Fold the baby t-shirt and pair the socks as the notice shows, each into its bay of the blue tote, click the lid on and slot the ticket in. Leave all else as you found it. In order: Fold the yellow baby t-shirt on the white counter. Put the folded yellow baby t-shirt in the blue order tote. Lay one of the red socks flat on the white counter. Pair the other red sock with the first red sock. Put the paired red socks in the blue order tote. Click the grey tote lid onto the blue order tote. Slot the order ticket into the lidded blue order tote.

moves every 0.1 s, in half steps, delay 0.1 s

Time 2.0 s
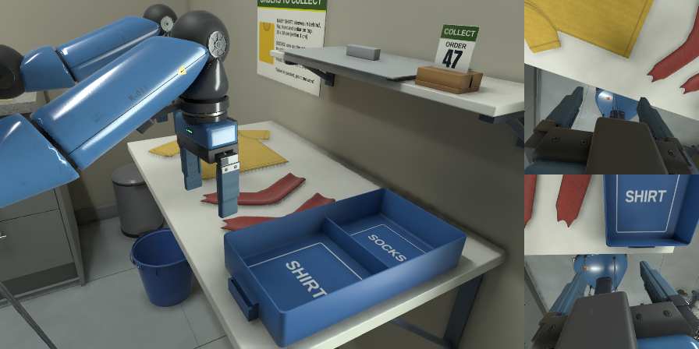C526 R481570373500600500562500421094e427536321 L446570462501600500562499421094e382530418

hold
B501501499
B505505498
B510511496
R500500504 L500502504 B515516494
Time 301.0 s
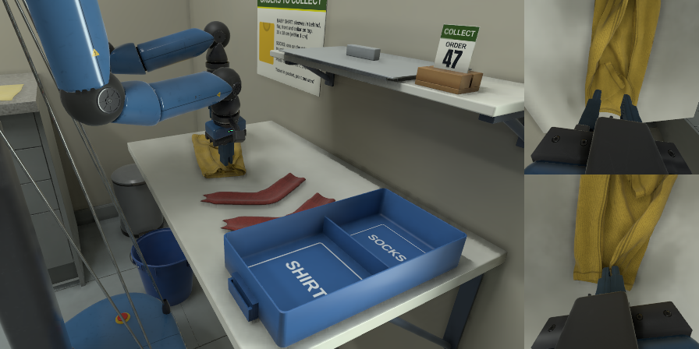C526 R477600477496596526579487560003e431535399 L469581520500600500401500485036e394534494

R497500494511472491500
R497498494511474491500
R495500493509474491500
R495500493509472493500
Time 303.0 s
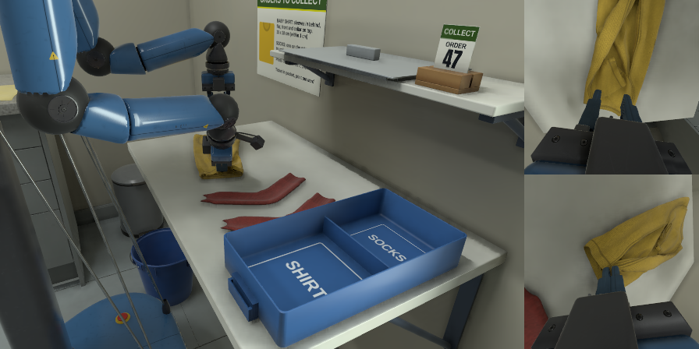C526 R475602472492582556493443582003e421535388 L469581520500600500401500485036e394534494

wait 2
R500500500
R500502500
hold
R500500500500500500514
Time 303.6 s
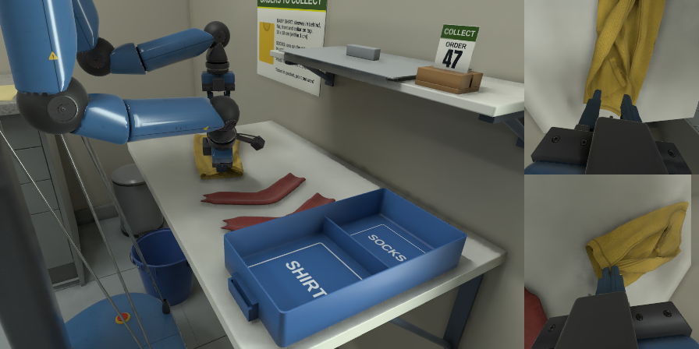C526 R475602472491582556491443582003e421535388 L469581520500600500401500485036e394534494

R500498500500500500505
R500498500500500500511
R500498498
R500496496500500498504
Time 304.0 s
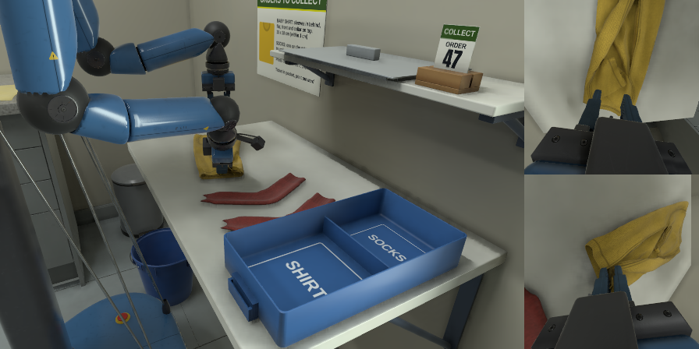C526 R475602472491582556491443582017e421535388 L469581520500600500401500485036e394534494

R501494492
R501492490
R500490486
R502486484500500502504
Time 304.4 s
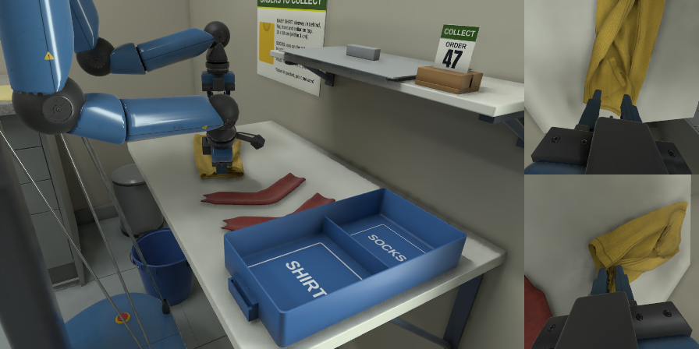C526 R475601470492582556491443582016e420535387 L469581520500600500401500485036e394534494

R504484483
R504484485
R505484487494512505500
R503486490489524509505
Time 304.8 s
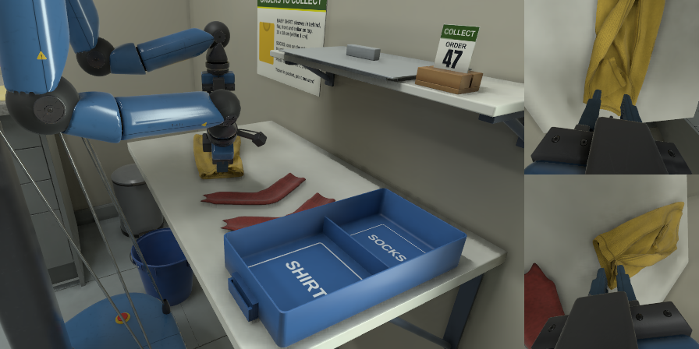C526 R476597467491582556492443582020e418535386 L469581520500600500401500485036e394534494

R503484492487528512500
R505484493487528512500
R505484493487528512500
R503482494487528512504
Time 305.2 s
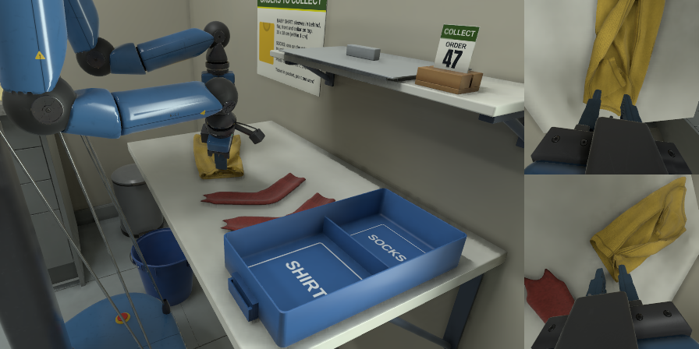C526 R477594465495587550515452586025e417535386 L469581520500600500401500485036e394534494

R503482494487528512500
R503482494487526514500
R504480496487526514500
R504480496487528512505
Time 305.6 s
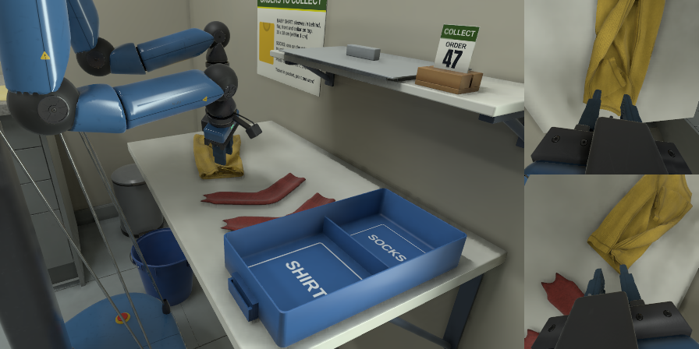C526 R477590463496591542537462585029e419535386 L469581520500600500401500485036e394534494

R504480496487528512500
R504480496487528512500
R502478498487528512500
R502480500489526511500
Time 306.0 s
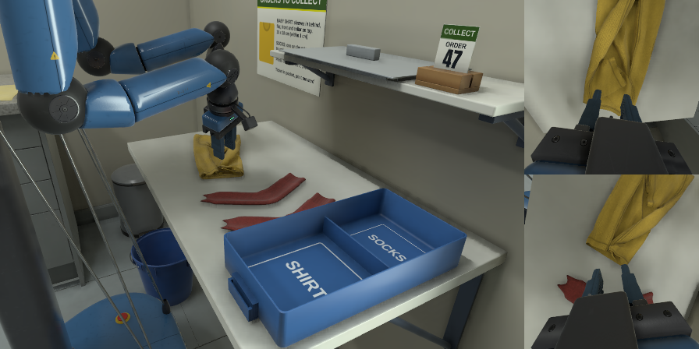C526 R478585462496594534558474577034e421535388 L469581520500600500401500485036e394534494

R502488500493516507500
R500496500498504502503
R500500500500500500500
hold
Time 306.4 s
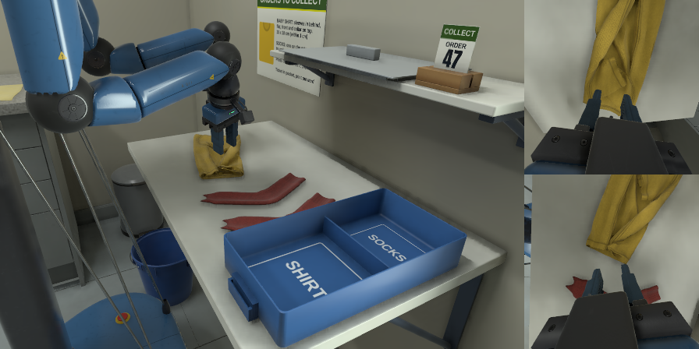C526 R478583462495595530566480572034e423535390 L469581520500600500401500485036e394534494

hold
hold
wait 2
R503498490500504502500 L501498490500492500500
R505498477500508504500 L501498478500484500500
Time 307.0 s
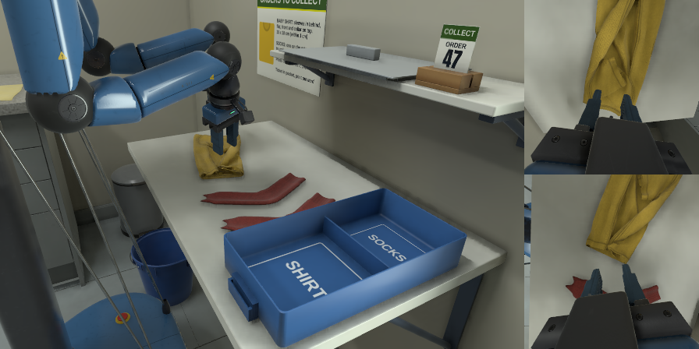C526 R478583462496595530566480572037e423535390 L469581520500600500401500485036e394534494

R507498471503510506500 L503500471500480500500
R509498469503512506500 L505500469500480500500
R509498469500512504500 L505500469500478500500
R509498469501514506500 L504500467500476500500
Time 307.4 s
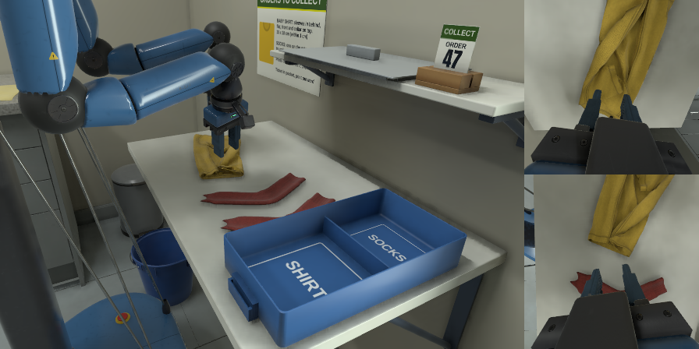C526 R480583457494595532572482567037e421535388 L470581515500600500404500471036e394534493

R510498467501516506500 L504500465500474500500
R510498467501516506500 L504500465500472500500
R510498465503516506500 L504502463500472500500
R510498465503516508500 L504502463500472498503
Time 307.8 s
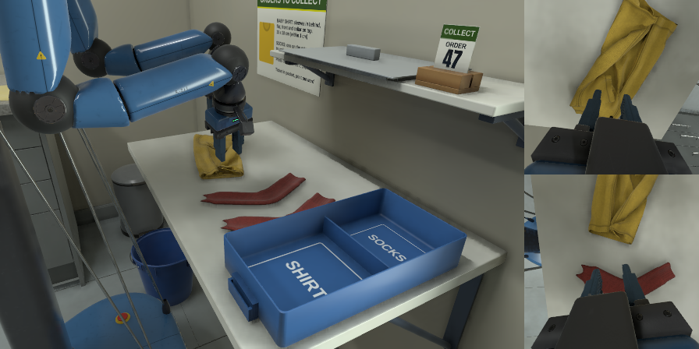C526 R482583449494594534580484558037e418535388 L471581507499600500412500453036e393534492

R508498467501516508500 L504502463500470498500
R509498469501518506500 L504502463500468500500
R509498469501518506500 L504502465500468500500
R509498471501518508500 L504502465500468500500
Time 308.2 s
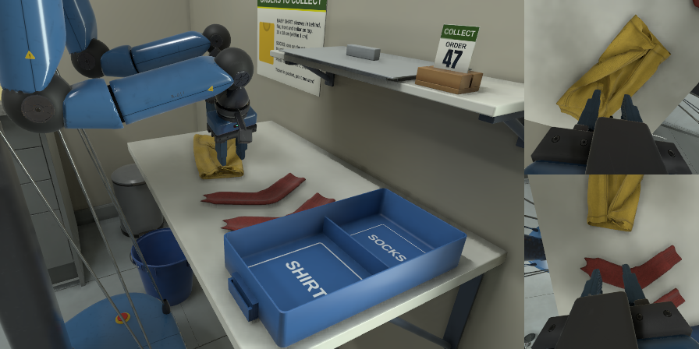C526 R484582442493593536587488547037e415535388 L471581499500600501425500434039e393534490

R507500473503518508500 L504502465500468500500
R507500475503518508500 L506502467500466500500
R506498479501520508500 L504502467500466498500
R506498483501520508500 L503504470498468498500
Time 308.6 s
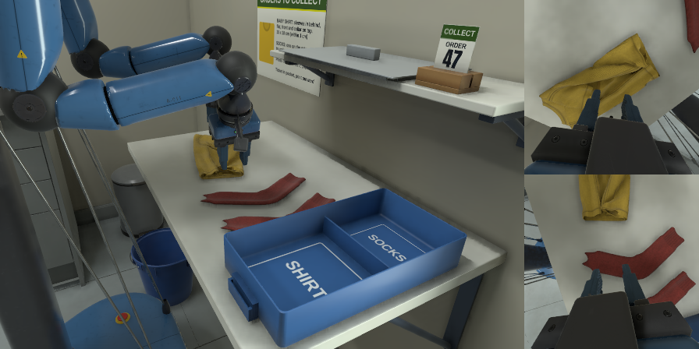C526 R486582436493592539594493534037e414535389 L472582491499600501444500417039e394534489

R504500485503518508500 L503504471498468500500
R503500488503518508500 L503504471500466500500
R501500490501514506500 L503504473500468500500
R501500494500510504500 L503506475500472500500
